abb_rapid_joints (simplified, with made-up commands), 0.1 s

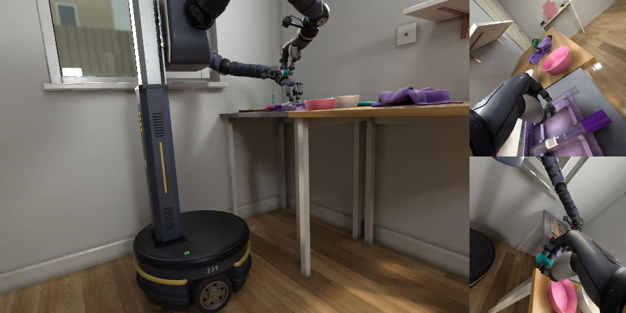R joints 40 92 -56 115 144 -58 -88, 357 -290 939, 2 32 -95, 6 94 33, 14, tips 15 31 125, 24 61 125, 6 60 126, -10 43 56, -22 42 51. L joints 67 21 -88 74 110 -34 -49, 559 -73 826, 5 -29 -96, -15 95 -29, 2, tips 15 -34 124, 16 -58 125, 6 -44 66, -10 -41 57, -21 -40 52. Torso joints 671. Base. Camera -304 -1181 807, 41 89 -17, 90 -43 -6
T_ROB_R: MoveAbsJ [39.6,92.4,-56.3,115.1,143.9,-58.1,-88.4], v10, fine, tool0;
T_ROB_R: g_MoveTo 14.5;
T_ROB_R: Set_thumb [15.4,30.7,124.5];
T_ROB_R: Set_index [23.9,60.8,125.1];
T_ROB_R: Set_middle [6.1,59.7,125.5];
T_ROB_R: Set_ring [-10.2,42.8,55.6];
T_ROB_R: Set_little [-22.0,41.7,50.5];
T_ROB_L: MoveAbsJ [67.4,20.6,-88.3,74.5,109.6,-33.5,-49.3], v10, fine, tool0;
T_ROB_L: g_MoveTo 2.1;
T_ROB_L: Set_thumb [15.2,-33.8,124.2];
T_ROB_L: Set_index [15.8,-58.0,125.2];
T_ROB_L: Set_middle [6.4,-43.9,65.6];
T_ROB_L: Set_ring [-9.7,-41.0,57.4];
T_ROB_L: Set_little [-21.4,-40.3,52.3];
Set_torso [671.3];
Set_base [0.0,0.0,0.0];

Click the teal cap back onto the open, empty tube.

T_ROB_R: g_MoveTo 0.0;
T_ROB_R: Set_thumb [16.1,42.7,121.6];
T_ROB_R: Set_index [23.0,53.9,123.4];
T_ROB_R: Set_middle [5.7,53.7,122.9];
T_ROB_R: Set_ring [-10.4,43.0,55.2];
T_ROB_R: Set_little [-21.3,40.8,51.1];
T_ROB_L: MoveAbsJ [67.6,20.4,-88.4,74.0,109.1,-33.1,-48.2], v40, fine, tool0;
T_ROB_L: g_MoveTo 0.0;
T_ROB_L: Set_thumb [16.3,-44.7,120.2];
T_ROB_L: Set_index [17.9,-48.1,121.4];
T_ROB_L: Set_middle [6.4,-43.9,63.5];
T_ROB_L: Set_ring [-9.7,-41.7,56.1];
T_ROB_L: Set_little [-21.4,-41.0,51.8];
